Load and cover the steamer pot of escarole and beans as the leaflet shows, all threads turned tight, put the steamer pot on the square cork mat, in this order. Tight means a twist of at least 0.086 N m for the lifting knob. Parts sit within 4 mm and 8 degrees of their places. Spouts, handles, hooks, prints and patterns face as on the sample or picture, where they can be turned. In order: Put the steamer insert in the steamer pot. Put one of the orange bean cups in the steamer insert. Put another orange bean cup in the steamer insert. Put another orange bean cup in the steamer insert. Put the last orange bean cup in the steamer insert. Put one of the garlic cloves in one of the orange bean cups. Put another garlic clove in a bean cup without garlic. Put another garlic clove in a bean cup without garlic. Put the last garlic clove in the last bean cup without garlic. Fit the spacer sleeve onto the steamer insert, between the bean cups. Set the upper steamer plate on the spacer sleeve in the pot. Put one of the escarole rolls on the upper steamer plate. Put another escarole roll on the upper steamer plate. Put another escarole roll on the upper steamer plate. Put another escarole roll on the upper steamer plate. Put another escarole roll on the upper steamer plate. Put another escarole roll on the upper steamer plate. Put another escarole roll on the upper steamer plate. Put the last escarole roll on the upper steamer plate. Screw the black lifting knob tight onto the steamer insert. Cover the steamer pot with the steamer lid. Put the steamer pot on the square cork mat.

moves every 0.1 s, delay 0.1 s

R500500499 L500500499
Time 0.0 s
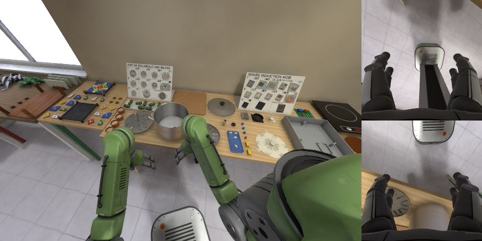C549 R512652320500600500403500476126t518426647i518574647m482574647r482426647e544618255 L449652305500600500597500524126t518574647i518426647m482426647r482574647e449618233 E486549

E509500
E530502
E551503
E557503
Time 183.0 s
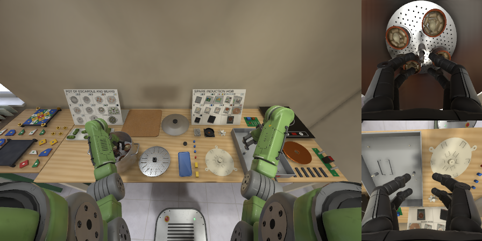C550 R603658336500600500400500500043t518470646i518530646m482530646r482470646e566616271 L398683340501600501531499595024t519520646i518480646m482480646r482519646e434625272 E500549

L501499503499478501500t500502501i500498501m500497501r500503501
L500498502499480501500
L500499501500486500500t500500501i500499502m500499502r500501502e500497502
L500499500500493500500t500496501i500503501m500504501r500496501
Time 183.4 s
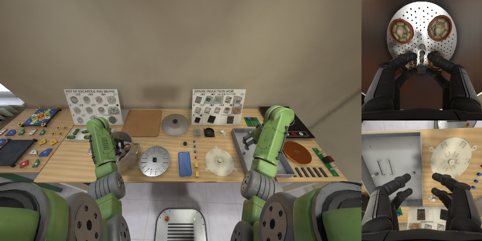C550 R603659336500600500400500500043t518470646i518530646m482530646r482470646e566616271 L398682341500600500504500600023t519519646i518481646m482481646r482519646e434625273 E500549

Lt500495500
Lt500495500i500505500m500506500r500494500
Lt500494500i500505500m500506500r500494500
Li500505500m500506500r500494500
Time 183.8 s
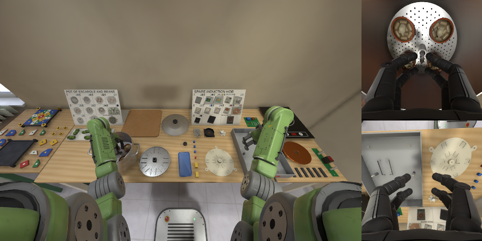C550 R603659336500600500400500500043t518470646i518530646m482530646r482470646e566617271 L398683342500600500500500600013t519514647i518485647m482486647r482514647e434626273 E500549

Lt500495500i500505500m500506500r500494500
Lt499500500i500505500m500506500r500494500
Lt500498499i500502499m500502499r500498499
L500500498t500487494i500518491m500517491r500483491
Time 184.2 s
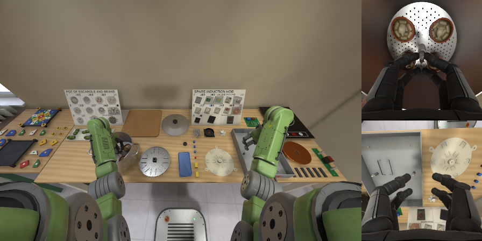C550 R603659336500600500400500500043t518470646i518530646m482530646r482470646e566617271 L398683342500600500500500600007t518511647i518489647m482493647r482507647e434626273 E500549

Lt500475485i500533479m500531478r500469478
Lt500468479i500541470m500539469r500461469
hold
Lt500470481m500537471r500463471
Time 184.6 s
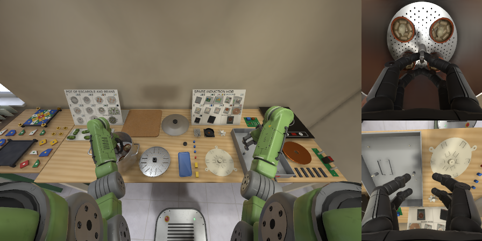C550 R603659336500600500400500500043t518470646i518530646m482530646r482470646e566617271 L399683341500600500500500600002t519509646i518490646m482495645r482504645e434626273 E500549

L500497498
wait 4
L500498500
hold
hold
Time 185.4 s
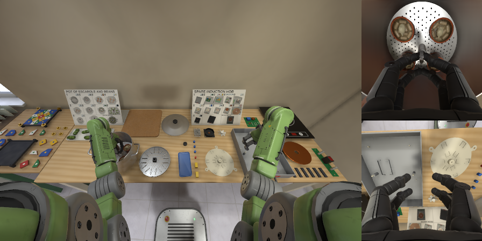C550 R603659336500600500400500500043t518470646i518530646m482530646r482470646e566617271 L399683342500600500500500600002t519508646i518490646m482495645r482504645e434626273 E500549

L499498500
hold
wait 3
L499498500
hold
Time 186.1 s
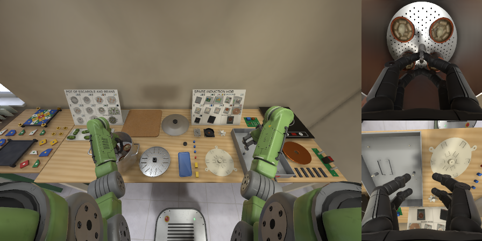C550 R603659336500600500400500500043t518470646i518530646m482530646r482470646e566617271 L398683342500600500500500600002t519508646i518490646m482495645r482504645e434625274 E500549

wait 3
Lt500474485i500536476m500533477r500467477
L500499499t500481490i500527485m500525485r500475485
Lt500493497i500510496m500509496r500491496
Lt500501500i500500501m500499500r500501500
Lt500501500i500499500
Lt500502499i500499499m500499499r500501499
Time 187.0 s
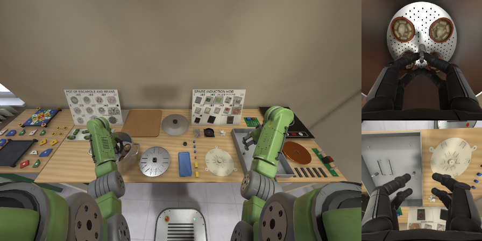C550 R603659336500600500400500500043t518470646i518530646m482530646r482470646e566617271 L398683342500600500500500600006t519510646i518488647m482493645r482506646e434625274 E500549

Lt500502499i500499499m500499499r500501499
Lt500505499i500495499m500493500r500507500
Lt500511501i500488500m500487501r500514501
Lt500510501i500488500m500486501r500514501
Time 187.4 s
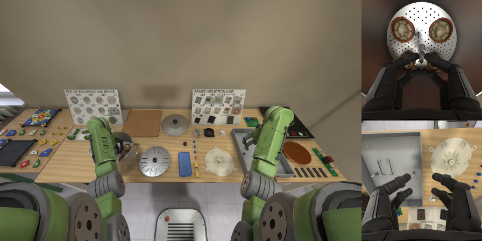C550 R603659336500600500400500500043t518470646i518530646m482530646r482470646e566617271 L398683342500600500500500600012t519514645i518485646m482490645r482510645e434625274 E500549

Lt500507501i500493501m500489501r500511501
Lm500494501
hold
L500500499t500501500
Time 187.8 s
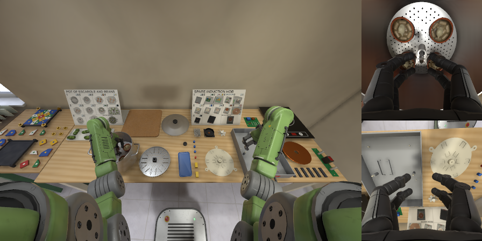C550 R603659336500600500400500500043t518470646i518530646m482530646r482470646e566617271 L398683342500600500500500600030t519523647i518476647m482477646r482522646e434625274 E500549

L500503499
L500506499
L500510498
L500512498
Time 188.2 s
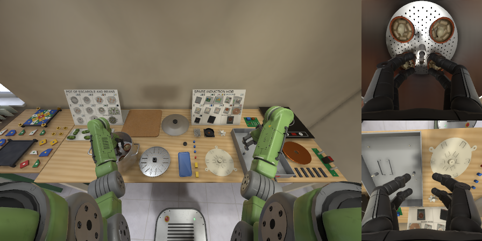C550 R603659336500600500400500500043t518470646i518530646m482530646r482470646e566617271 L398685342500600500500500600031t519523647i518476647m482477646r482523646e434626274 E500549

L500511498
L500508499
L500504499
hold
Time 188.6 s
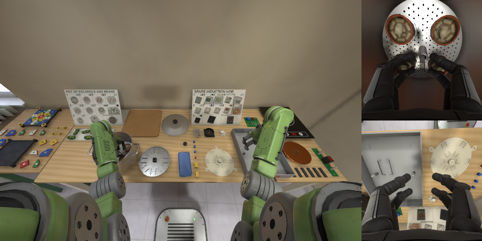C550 R603659336500600500400500500043t518470646i518530646m482530646r482470646e566617271 L398690342500600500500500600031t519523647i518476647m482477646r482523646e434628274 E500549

hold
Lt500495500i500505500m500505500r500496501
hold
Lt500495500i500505500r500496500
Lt500495500i500505500m500505500r500494500
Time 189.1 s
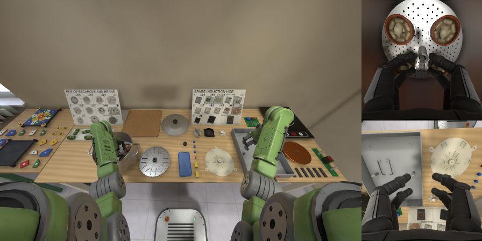C550 R603659336500600500400500500043t518470646i518530646m482530646r482470646e566617271 L398690342500600500500500600023t519519647i518480647m482481647r482520647e434628274 E500549

Lt500495500i500505500m500505500r500494500
Lt499500500i500506500m500505500
Lt500501500i500501500m500505500r500494500
Li500500499m500505500r500495499
